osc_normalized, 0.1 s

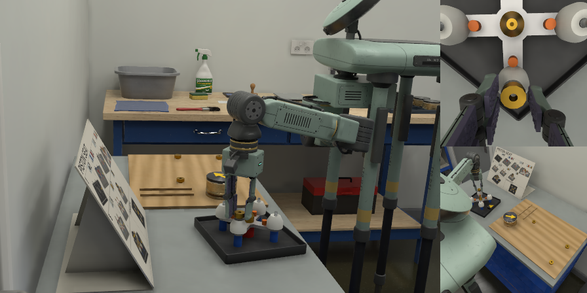R 597 483 954, 0 0 -100, -82 58 0, 31. Base. Camera 874 1636 1415, -18 -95 -25, -98 18 5

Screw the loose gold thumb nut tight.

[-0.002, 0.003, -0.001, -0.001, -0.001, 0.322, 0.49, 0.000, 0.000, 0.000]
